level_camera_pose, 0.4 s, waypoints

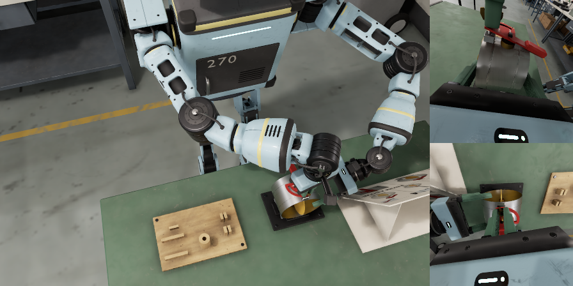R 232 913 426, 0 100 2, -90 1 -44, 11. L 263 990 468, -89 39 -23, -25 -1 97, 90. Base. Camera 1097, -2 84 54, 100 2 0
R558728356500600502410501456011 L566748367411539477475499597090 B500500500

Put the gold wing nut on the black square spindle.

R558730356500600502410501456000 L566748367411539477475499597080
